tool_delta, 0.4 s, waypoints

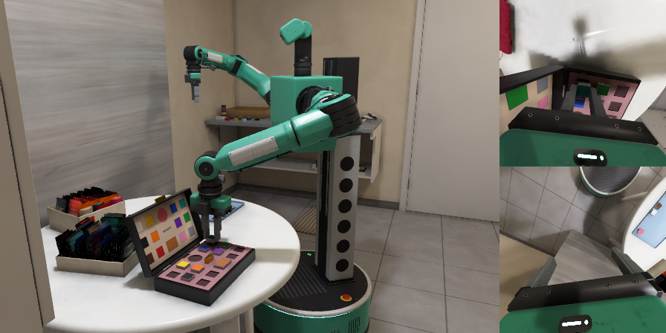R -263 151 1893, 0 100 0, 24 0 -97, 110. L -116 472 1033, 0 100 0, 90 0 -43, 25. Base. Camera 1258, 0 25 97, 100 1 0

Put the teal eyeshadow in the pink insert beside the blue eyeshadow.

R500500500 L502499500500500500495 B500500500
